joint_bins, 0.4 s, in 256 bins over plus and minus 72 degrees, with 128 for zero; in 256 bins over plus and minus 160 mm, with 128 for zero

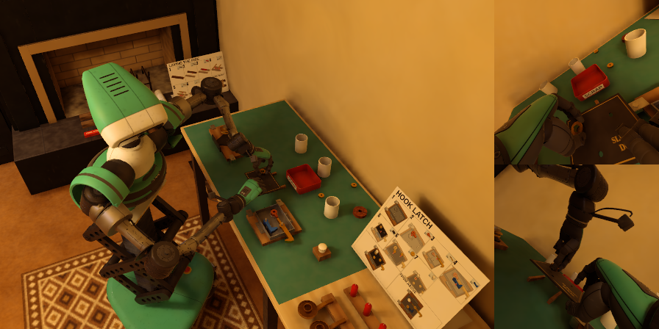R joints 74 19 -95 96 135 11 -69, 448 230 85, 25 68 -69, 23 65 73, 20, tips 15 22 125, 15 71 125, 6 43 74, -10 40 66, -21 40 59. L joints 84 81 -86 134 45 -92 105, 429 330 89, 3 -2 -100, -64 -77 -1, 17, tips 15 -29 124, 24 -58 125, 8 -64 125, -11 -43 56, -22 -42 51. Torso joints 229. Base. Camera 899 -960 1389, -29 68 -68, 93 36 -3

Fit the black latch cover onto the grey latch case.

117 143 143 132 118 112 129 47 128 128 128 128 128 128 128 128 128 128 128 128 128 128 128 131 107 126 121 129 118 138 7 128 128 128 128 128 128 128 128 128 128 128 128 128 128 128 128 128 128 128
